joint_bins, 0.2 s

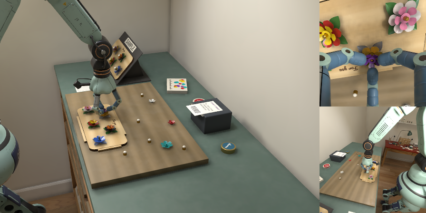R joints -1 18 121 0 33 -47, 392 11 53, 0 1 -100, 67 75 0, 19, tips 0 -20 132, 16 8 132, -13 8 132. Torso joints 271. Base. Camera 172 -1209 761, 30 82 -49, 94 -33 1

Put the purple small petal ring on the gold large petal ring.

128 130 128 128 126 128 8 128 128 128 128 128 128 128 128 128 128 128 128 128
